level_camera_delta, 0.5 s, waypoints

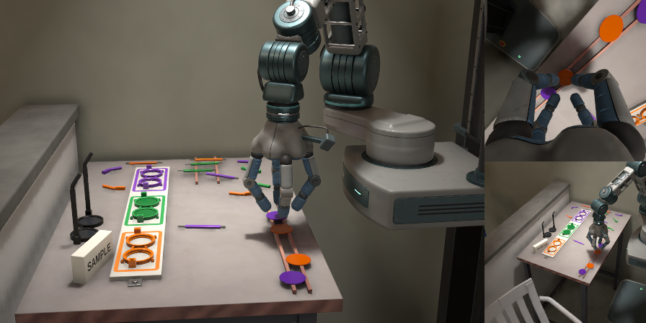R 71 432 1091, 0 100 0, -100 0 -8, 37, tips 0 -28 158, 28 0 158, 0 28 157, -28 0 157. Base. Camera 494, 0 31 95, 100 0 0

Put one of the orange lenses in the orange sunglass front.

R501539498500500500500i500500500m500500500r500500500 B500500500
